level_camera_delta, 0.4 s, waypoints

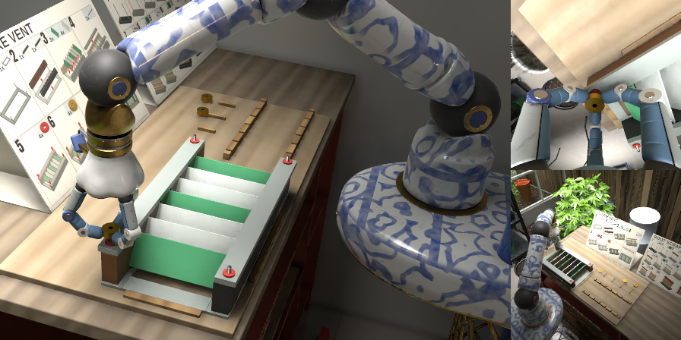R -154 614 810, 0 100 0, 98 0 18, 20, tips 0 -19 132, 15 8 131, -16 8 131. Camera 707, 5 51 86, 100 -9 0

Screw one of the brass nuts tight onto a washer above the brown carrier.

R500507500500500500485t500508495i491491493m510492493
